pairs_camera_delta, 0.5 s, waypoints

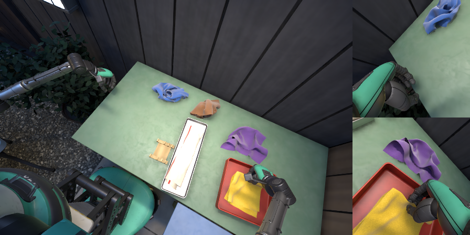R 335 283 733, -14 63 77, 33 -70 63, 0, tips 14 43 122, 20 56 126, 4 54 124, -13 49 122, -28 51 109. L -359 -157 848, -18 57 80, -57 60 -56, 23, tips 15 -28 124, 21 -65 125, 4 -65 125, -13 -66 122, -28 -68 109. Base. Camera 1560, 5 -43 -90

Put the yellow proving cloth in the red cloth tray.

R: position x=+2 y=+0 z=+9 rotation rx=-2.7 ry=-0.8 rz=+0.3 thumb thumb_x=+3 thumb_y=+18 thumb_z=-8 index index_x=-1 index_y=-15 index_z=-6 middle middle_x=+0 middle_y=-5 middle_z=-3 ring ring_x=+0 ring_y=+0 ring_z=+0 little little_x=+0 little_y=+1 little_z=+0 | L: position x=+0 y=+0 z=+0 grip=-1 thumb thumb_x=+0 thumb_y=+0 thumb_z=+1 index index_x=+0 index_y=+0 index_z=+0 middle middle_x=+0 middle_y=-1 middle_z=+0 ring ring_x=+0 ring_y=+0 ring_z=+0 little little_x=+0 little_y=+0 little_z=+0 | base forward=+0 left=+0 turn_left=+0.0
